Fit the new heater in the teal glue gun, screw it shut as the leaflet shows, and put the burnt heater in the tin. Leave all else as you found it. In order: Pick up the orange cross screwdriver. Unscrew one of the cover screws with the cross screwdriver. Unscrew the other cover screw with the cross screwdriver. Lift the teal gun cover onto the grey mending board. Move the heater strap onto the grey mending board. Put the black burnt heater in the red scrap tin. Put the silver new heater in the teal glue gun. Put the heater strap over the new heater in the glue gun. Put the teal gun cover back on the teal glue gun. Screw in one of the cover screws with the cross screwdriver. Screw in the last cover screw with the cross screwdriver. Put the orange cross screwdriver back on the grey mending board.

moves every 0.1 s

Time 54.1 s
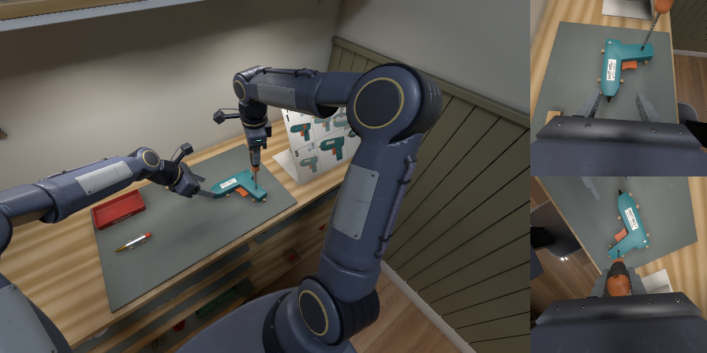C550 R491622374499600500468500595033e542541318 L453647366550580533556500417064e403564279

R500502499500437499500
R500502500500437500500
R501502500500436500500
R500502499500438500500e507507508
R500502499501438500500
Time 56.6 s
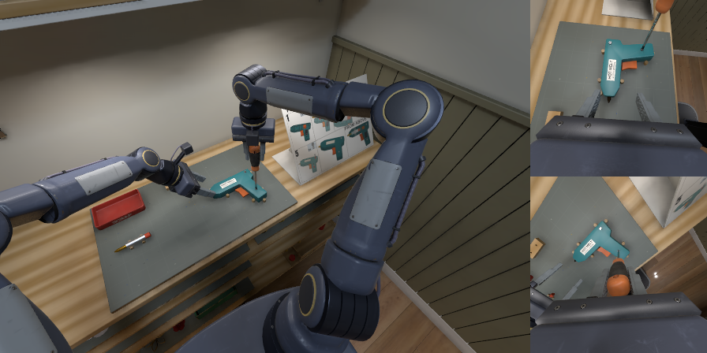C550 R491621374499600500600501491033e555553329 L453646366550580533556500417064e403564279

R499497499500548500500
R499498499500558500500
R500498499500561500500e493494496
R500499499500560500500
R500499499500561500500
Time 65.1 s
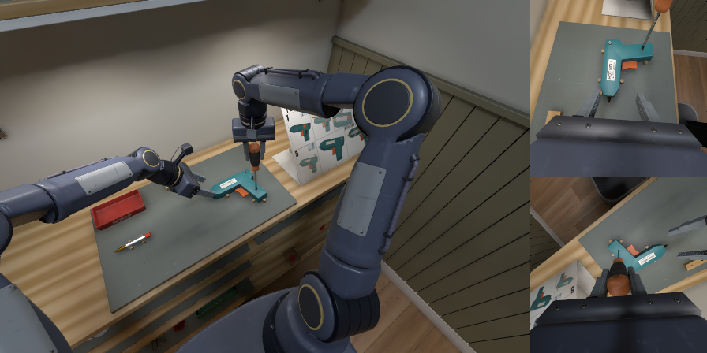C550 R491621374500600500402500480033e545544321 L453647366550580533556500417064e403564279

R500501499501438500500
R500501499500437500500
R500501499500438500500
R500501498500437500500
R501501498500438500500
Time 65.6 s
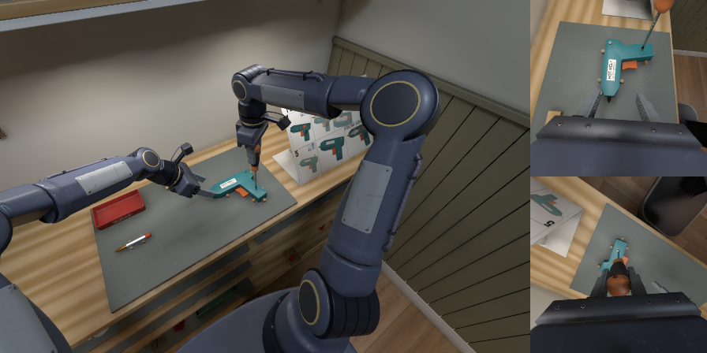C550 R491621374500600500476500403033e549547324 L453647366550580533556500417064e403564279

R500501498500437500500e508509509
R501501498500438500500
R501501499500438500500
R501501499500438500500
R500501499500437500500e508512510
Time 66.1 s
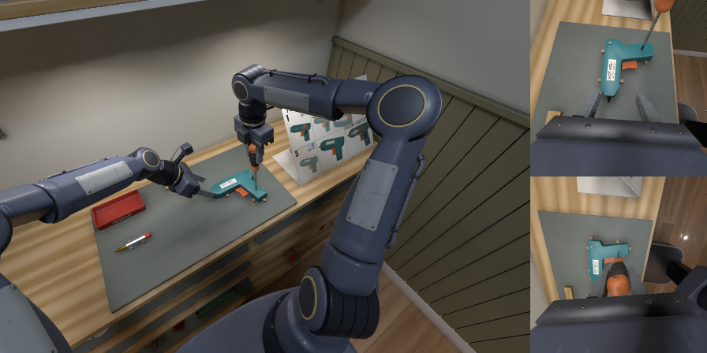C550 R491621374500600500576500435033e553550327 L453647366550580533556500417064e403564279

R501501498500437500500
R501501498500442500500
R501499498500466500500
R500496499500495500500
R500496499500525500500
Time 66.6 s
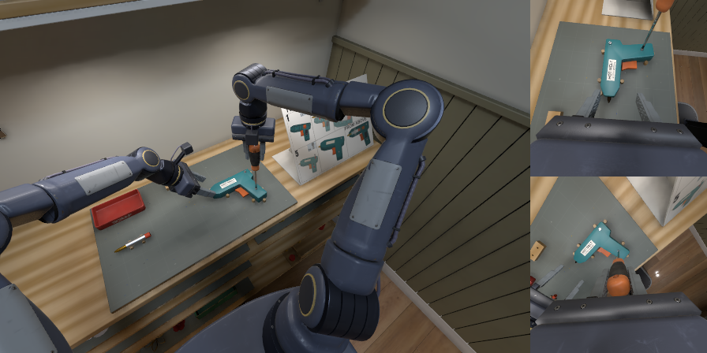C550 R491620374500600500599500486033e555553329 L453646366550580533556500417064e403564279

R500497499500547500500
R499498498500558500500e493493496
R499498498500560500500
R500499499500562500500
R500499499500562500500
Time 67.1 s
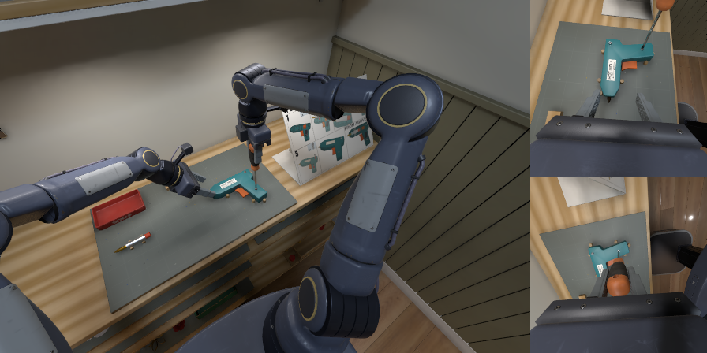C550 R491621374500600500537500407033e552549326 L453647366550580533556500417064e403564279

R500499499500562500500
R499499499500561500500
R500499499500560500500e494497498
R500498500500561500500
R501499499500561500500
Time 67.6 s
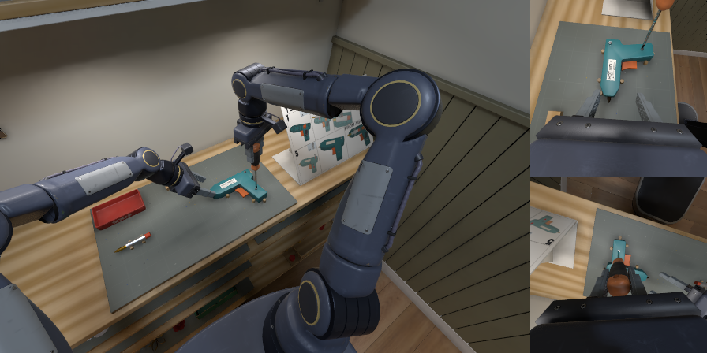C550 R491620374500600500434500425033e548546323 L453647366550580533556500417064e403564279

R500499499500562500500
R500499499500562500500
R500499499500560500500
R500499499500561500500
R501499499500562500500
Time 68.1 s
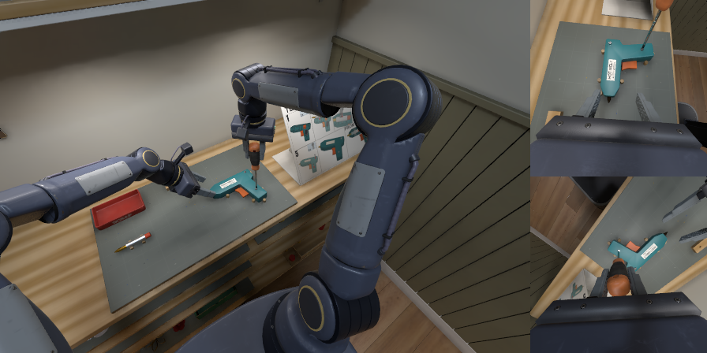C550 R491621374500600500404500526033e544543320 L453647366550580533556500417064e403564279

R501498499500561500500e496498497
R500498498500560500500
R500499498500561500500
R500499498501562500500
R500499498500562500500
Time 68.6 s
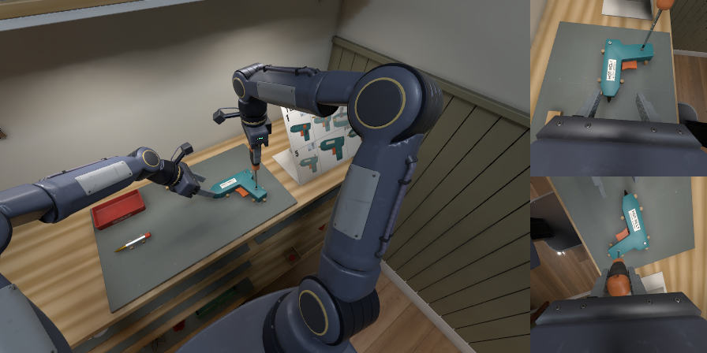C550 R491620374500600500480500598033e542541317 L453646366550580533556500417064e403564279

R500499498500556500500
R500502499500536500500
R500504499500510500500
R501503499500478500500
R501501499500453500500e506505507
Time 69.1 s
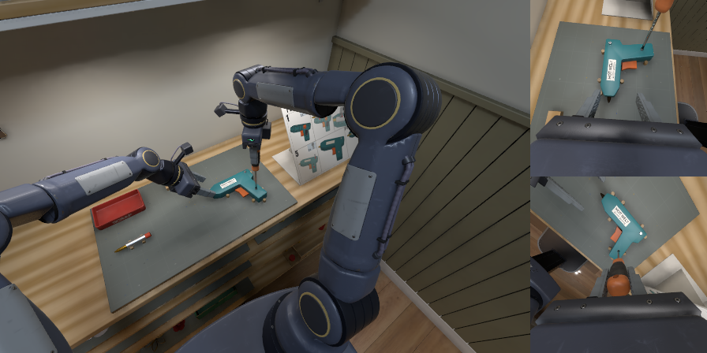C550 R491621374499600500500500600033e540540316 L453646366550580533556500417064e403564279

R500501499500440500500
R500501499500438499500
R500501499500438500500
R501501499500438500500
R501501499500436500500
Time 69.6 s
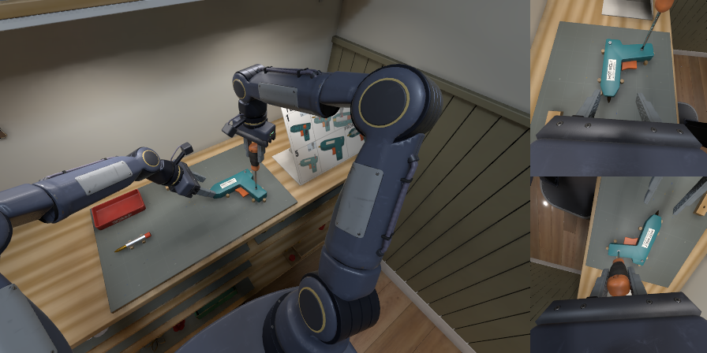C550 R491621374499600500411500545033e543542319 L453646366550580533556500417064e403564279

R500501499500437500500e507506509
R500501499500438500500
R500501499500438500500
R500501499501437500500
R500501499501437500500
